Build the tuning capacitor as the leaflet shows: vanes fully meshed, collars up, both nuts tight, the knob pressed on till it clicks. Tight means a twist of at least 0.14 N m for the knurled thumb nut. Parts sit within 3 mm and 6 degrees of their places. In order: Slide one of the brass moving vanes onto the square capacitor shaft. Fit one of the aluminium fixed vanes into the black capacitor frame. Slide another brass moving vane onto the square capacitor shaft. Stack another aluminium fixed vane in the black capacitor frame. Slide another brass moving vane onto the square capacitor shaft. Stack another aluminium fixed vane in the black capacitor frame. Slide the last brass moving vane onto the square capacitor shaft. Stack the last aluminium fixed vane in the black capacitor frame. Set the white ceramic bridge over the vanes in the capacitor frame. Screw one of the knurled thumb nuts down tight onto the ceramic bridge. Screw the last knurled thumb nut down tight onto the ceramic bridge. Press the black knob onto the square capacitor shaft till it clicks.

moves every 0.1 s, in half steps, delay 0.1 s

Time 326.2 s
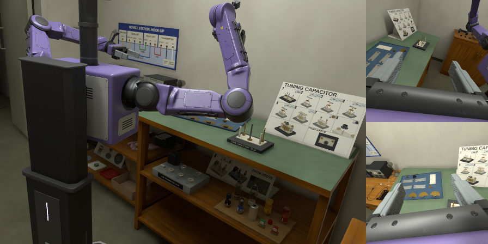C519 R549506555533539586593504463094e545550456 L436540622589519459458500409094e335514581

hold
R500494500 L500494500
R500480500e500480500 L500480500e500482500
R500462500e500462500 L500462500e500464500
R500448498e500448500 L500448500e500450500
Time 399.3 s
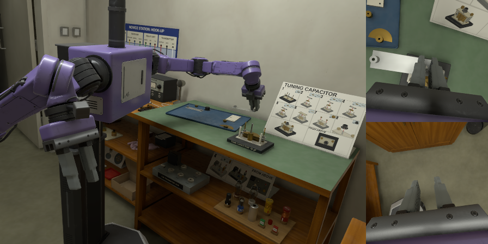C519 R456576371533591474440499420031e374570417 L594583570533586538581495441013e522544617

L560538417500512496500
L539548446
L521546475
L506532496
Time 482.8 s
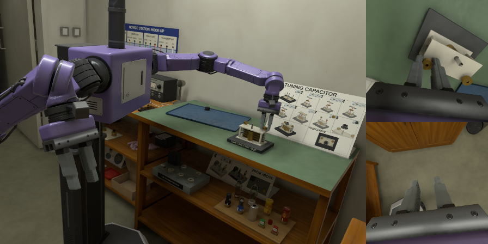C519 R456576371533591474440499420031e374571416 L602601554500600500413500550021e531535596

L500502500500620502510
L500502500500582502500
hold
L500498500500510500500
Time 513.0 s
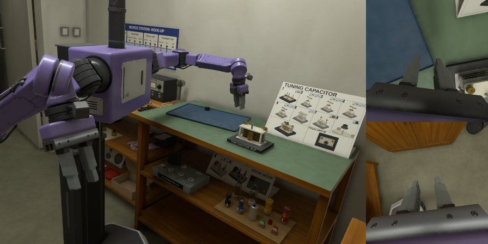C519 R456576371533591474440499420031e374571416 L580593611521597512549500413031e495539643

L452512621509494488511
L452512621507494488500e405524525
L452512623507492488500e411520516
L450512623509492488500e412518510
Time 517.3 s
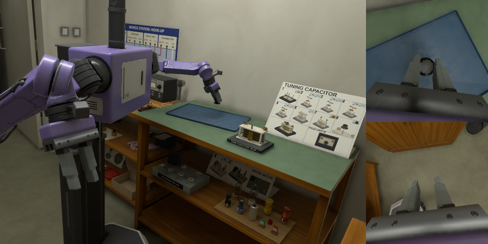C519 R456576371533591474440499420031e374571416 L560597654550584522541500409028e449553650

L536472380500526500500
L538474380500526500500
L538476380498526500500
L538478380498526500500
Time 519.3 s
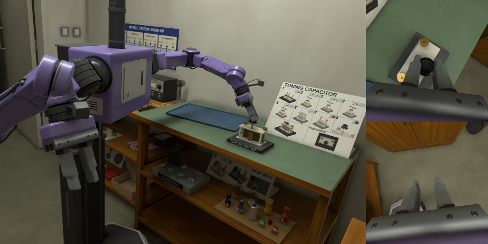C519 R456576370533591474440499420031e374571416 L590591555551584483469499405028e511535631

hold
hold
hold
L500502502
L500504502
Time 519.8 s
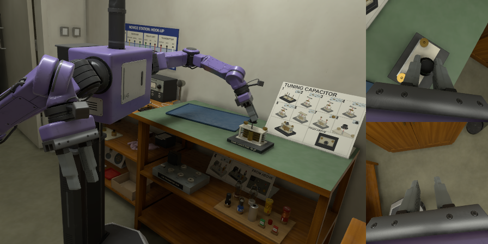C519 R456576370533591474440499420031e374571416 L590591555552584483469500405028e511535631

L500508500
L500512500
L500514500
L500514500
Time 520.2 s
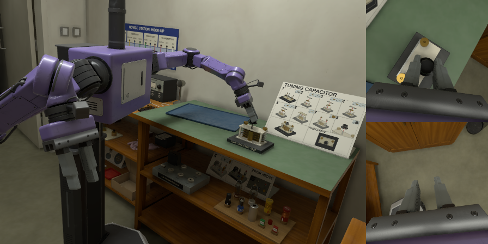C519 R456576370533591474440499420031e374571416 L590592555552584483469500405028e511535631

L500512500
L500508500
hold
hold
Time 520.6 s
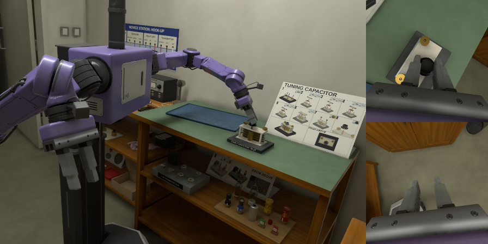C519 R456576371533591474440499420031e374571416 L590594555552584483469500405028e511536631

hold
L500502500
L500506500
L500510500
L500512500
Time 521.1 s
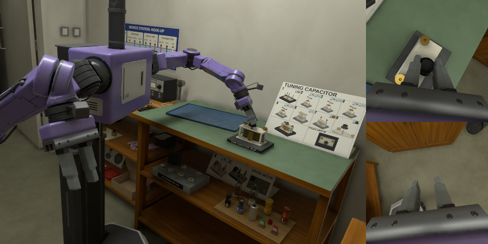C519 R456576370533591474440499420031e374571416 L590595555552584483469500405028e511536631

L500518500
L500522500
L502528500
L502532500
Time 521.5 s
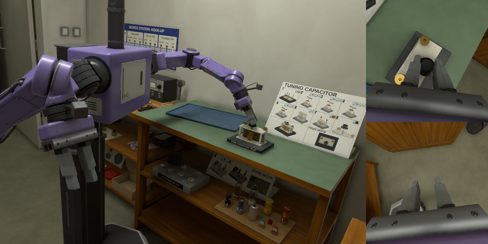C519 R455576370533591474440499420031e374571416 L590595555553583483469500405028e511536631

L502536500
L502540500
L504504500500500504500
hold
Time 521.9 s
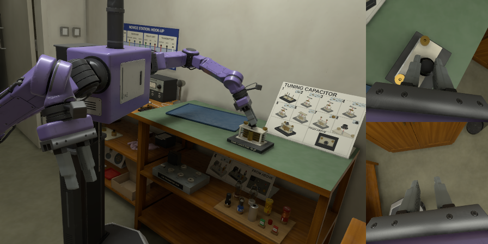C519 R455576371533591474440499420031e374571416 L590595555554582483469500405028e511536631

hold
hold
hold
hold
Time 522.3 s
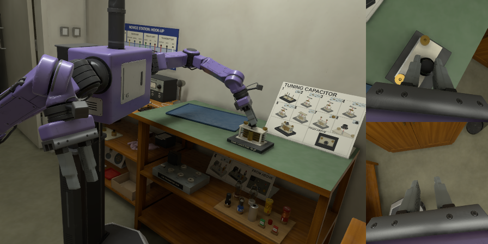C519 R455576371533591474440499420031e374571416 L590595555553583483469500405028e511536631

L502502498
L500500498
hold
hold
hold
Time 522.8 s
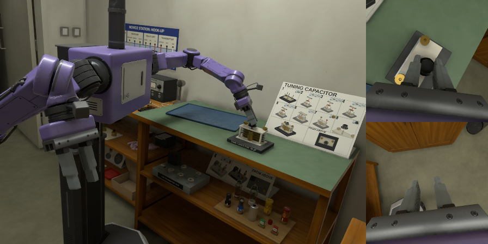C519 R456576371533591474440499420031e374571416 L590595555553583483469500405028e511536631

L502502498
L502504498502500502510
hold
hold
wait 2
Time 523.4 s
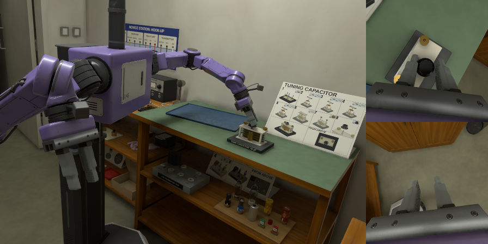C519 R456576370533591474440499420031e374571416 L590596555552584484469500405038e512536630

hold
hold
L500478500
L496454502500500500540
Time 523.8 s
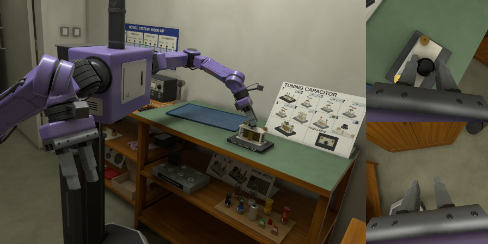C519 R456576371533591474440499420031e374571416 L590596555552584484469500405038e512536630

L476428505500500498540
L452418508500500500540
L430420511500500500523
L422430512
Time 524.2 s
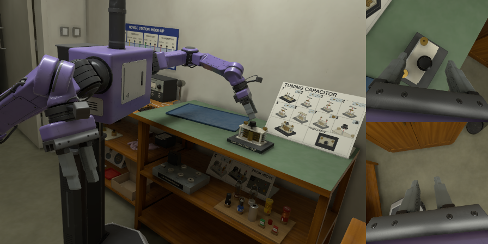C519 R456576370533591474440499420031e374571416 L586585556552584484469500405080e508534633

L432450511
L452466508
L476484505
hold
